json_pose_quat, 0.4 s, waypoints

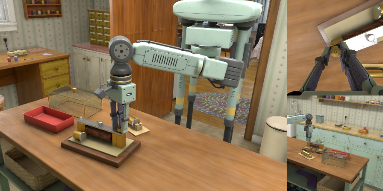R 778 -120 947, 0 0 -100, -43 -90 0, 23. Base. Camera 1394 254 1331, -84 -41 -36, -44 90 2
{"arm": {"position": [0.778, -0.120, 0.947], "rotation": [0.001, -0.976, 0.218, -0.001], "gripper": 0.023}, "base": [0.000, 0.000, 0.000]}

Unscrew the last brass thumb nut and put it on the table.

{"arm": {"rotation": [0.001, -0.999, -0.036, -0.001], "gripper": 0.020}}
